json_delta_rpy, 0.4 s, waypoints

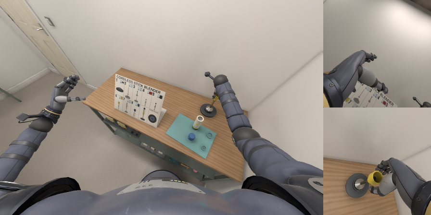R 652 -404 204, 0 -2 -100, 55 -84 1, 55, tips 16 12 124, 21 82 126, 4 82 126, -12 81 122, -27 82 109. L 502 385 436, 43 -90 6, -80 -41 -43, 96, tips 15 12 123, 21 -106 124, 4 -106 125, -13 -107 122, -28 -104 102. Camera 122 0 811, 57 0 -82, -1 -100 0

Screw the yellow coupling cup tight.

{"right": {"position": {"x": -2.0, "y": -0.1, "z": 0.0}, "rotation": {"roll": 0.2, "pitch": -0.2, "yaw": 45.5}, "grip": 0.58, "thumb": {"thumb_x": 0.1, "thumb_y": -0.4, "thumb_z": 0.0}, "index": {"index_x": 0.5, "index_y": -0.7, "index_z": 0.0}, "ring": {"ring_x": 0.0, "ring_y": 0.7, "ring_z": 0.0}, "little": {"little_x": 0.0, "little_y": 2.2, "little_z": 0.0}}, "left": {"position": {"x": 0.1, "y": 0.2, "z": -0.2}}}
